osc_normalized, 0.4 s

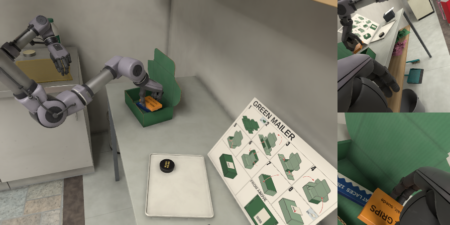R 570 -367 124, 0 0 -100, 99 -15 0, 50, tips 16 14 124, 23 79 126, 5 79 125, -12 43 56, -28 40 51. L 442 135 129, 1 -10 -99, 5 99 -10, 36, tips 15 -21 124, 23 -72 125, 5 -72 125, -11 -40 66, -27 -38 60. Base. Camera -92 -976 722, 65 49 -59, 64 -77 7

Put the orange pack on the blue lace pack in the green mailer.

[0.362, 0.439, -0.029, 0.008, 0.003, 0.283, 0.27, 0.000, 0.000, 0.000, 0.000, 0.000, 0.000, 0.000, 0.000, 0.000, 0.000, 0.000, 0.000, 0.000, 0.000, 0.000, 0.000, 0.000, 0.000, 0.000, 0.000, 0.000, 0.25, 0.000, 0.000, 0.000, 0.000, 0.000, 0.000, 0.000, 0.000, 0.000, 0.000, 0.000, 0.000, 0.000, 0.000, 0.000, 0.000, 0.000, 0.000]
